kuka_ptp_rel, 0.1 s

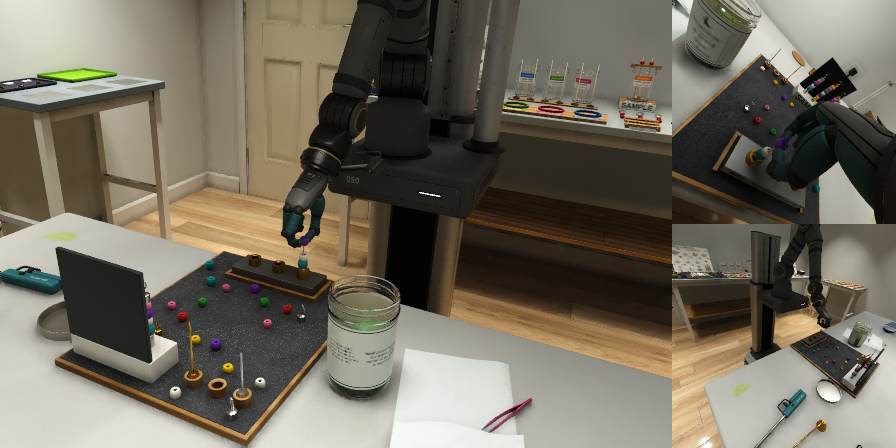R joints -19 21 -20 138 5 -17 8, 445 -12 828, 5 -1 -100, 98 -18 5, 5, tips 15 26 90, 15 50 92, 6 37 58. Torso joints 528. Base. Camera 1128 350 1201, -84 -37 -40, -42 90 4

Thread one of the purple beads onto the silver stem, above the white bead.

PTP_REL {A1 -1.11, A2 0.83, A3 -1.08, A4 -0.14, A5 -1.24, A6 -0.47, A7 1.76}
GRIP(6.2)
SET_thumb({thumb_x 0.0, thumb_y -1.5, thumb_z 0.0})
SET_index({index_x 0.0, index_y 1.0, index_z 0.0})
